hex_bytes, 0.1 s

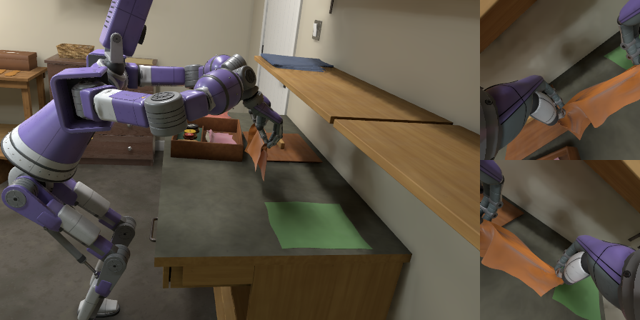R 123 409 1168, -1 100 -1, 99 1 11, 0, tips 16 49 121, 20 56 125, 4 54 124, -13 51 122. L 103 408 1354, -1 100 1, -99 -1 -12, 0, tips 17 -47 121, 21 -61 126, 4 -57 125, -13 -54 122. Base. Camera 585, 4 38 92, 100 -9 0

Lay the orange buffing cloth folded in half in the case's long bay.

8287C57B1800800800FE88008008008008008008008008008008008007D68397B580780280FFE8800800800800800800800800800800800800800800800
